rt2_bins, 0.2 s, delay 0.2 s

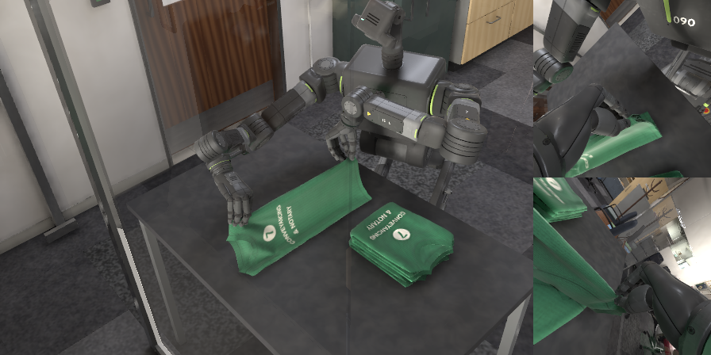R 702 -155 150, 32 17 -93, 24 94 25, 0, tips 14 36 125, 21 49 125, 6 51 126, -13 47 121, -28 49 109. L 306 -30 150, 9 25 -96, 31 91 27, 0, tips 15 -36 125, 21 -50 126, 3 -51 126, -13 -47 122, -28 -49 110. Base. Camera 1547 562 1152, -64 -47 -62, -53 84 -9

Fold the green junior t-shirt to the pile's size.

0 126 122 120 130 129 128 254 128 128 128 128 128 128 128 128 128 128 128 128 128 128 128 126 122 120 131 126 128 255 128 128 128 128 128 128 128 128 128 128 128 128 128 128 128 128 128 128
